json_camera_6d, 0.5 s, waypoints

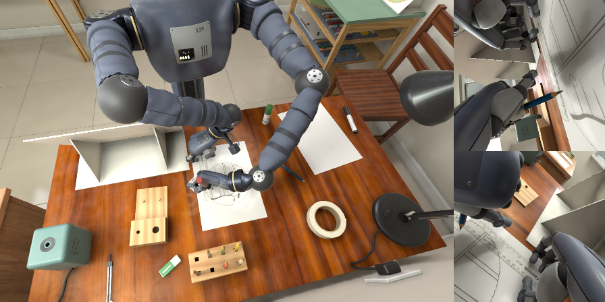R -91 32 801, -3 51 86, -95 25 -18, 12, tips 16 27 107, 18 65 108, 7 44 66, -10 42 60, -22 41 54. L -105 146 674, -68 72 12, 68 68 -26, 0, tips 66 -95 79, 22 -45 73, 5 -45 70, -12 -43 66, -29 -42 60. Base. Camera 708, 3 -51 -86
{"right": {"position": [-0.091, 0.032, 0.801], "rotation": [0.310, 0.823, -0.477, -0.950, 0.251, -0.184], "gripper": 0.012, "thumb": [0.016, 0.027, 0.107], "index": [0.018, 0.065, 0.108], "middle": [0.007, 0.044, 0.066], "ring": [-0.010, 0.042, 0.060], "little": [-0.022, 0.041, 0.054]}, "left": {"position": [-0.105, 0.146, 0.674], "rotation": [0.266, 0.095, 0.959, 0.682, 0.685, -0.257], "gripper": 0.000, "thumb": [0.066, -0.095, 0.079], "index": [0.022, -0.045, 0.073], "middle": [0.005, -0.045, 0.070], "ring": [-0.012, -0.043, 0.066], "little": [-0.029, -0.042, 0.060]}, "base": [0.000, 0.000, 0.000]}

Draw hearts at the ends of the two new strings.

{"right": {"position": [-0.091, 0.030, 0.806], "rotation": [0.251, 0.837, -0.486, -0.968, 0.201, -0.153], "gripper": 0.000, "thumb": [0.018, 0.031, 0.105], "index": [0.019, 0.060, 0.105], "middle": [0.007, 0.044, 0.066], "ring": [-0.011, 0.042, 0.060], "little": [-0.021, 0.041, 0.054]}, "left": {"position": [-0.105, 0.145, 0.674], "rotation": [0.267, 0.095, 0.959, 0.682, 0.685, -0.257], "gripper": 0.000, "thumb": [0.064, -0.096, 0.079], "index": [0.022, -0.046, 0.068], "middle": [0.005, -0.046, 0.066], "ring": [-0.012, -0.044, 0.062], "little": [-0.029, -0.042, 0.058]}, "base": [0.000, 0.000, -0.001]}
